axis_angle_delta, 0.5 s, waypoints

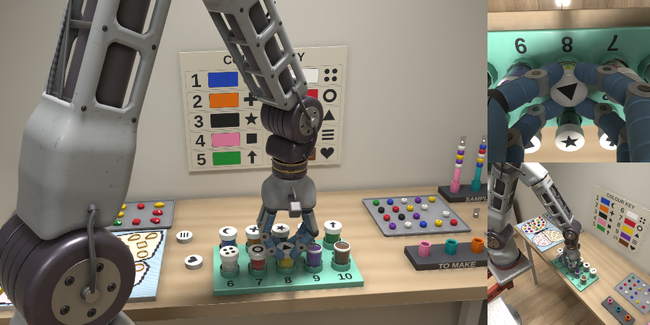R 547 -306 64, 2 3 -100, 4 100 3, 8, tips 19 -12 145, 18 13 145, -18 13 145, -18 -12 145. Camera -156 -170 537, 92 -8 -39, -10 -99 -3

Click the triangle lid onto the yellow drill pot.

position: 0.0 0.1 -1.8; gripper: 0.1; thumb: -0.1 1.0 -0.5; index: 0.1 -1.9 -1.0; middle: 0.1 -1.7 -0.8; ring: 0.1 2.2 -1.0
